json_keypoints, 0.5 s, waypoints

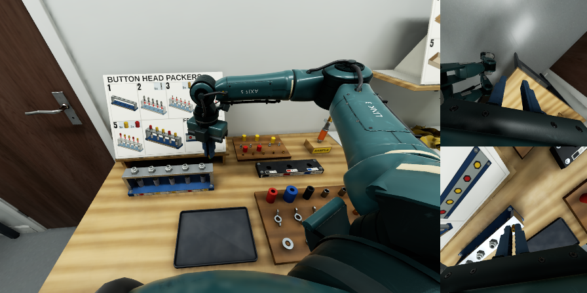R 465 -215 143, 0 -3 -100, -82 -57 1, 7. L 330 329 238, 0 1 -100, 100 0 0, 29. Base. Head -30 39. Camera 103 -43 492, 67 -39 -63, -51 -86 0
{"right": {"points": [464.9, -211.8, 263.0, 476.2, -207.0, 142.9, 453.9, -222.6, 143.3]}, "left": {"points": [328.9, 328.5, 357.8, 354.2, 329.4, 237.9, 304.8, 329.5, 237.7]}, "base": [0.0, 0.0, 0.000], "head": [-0.530, 0.680]}

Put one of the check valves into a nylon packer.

{"right": {"points": [541.6, -32.5, 261.4, 553.3, -28.4, 141.4, 533.1, -42.4, 141.5]}, "left": {"points": [328.9, 328.8, 357.6, 354.2, 329.5, 237.8, 304.8, 329.6, 237.5]}}
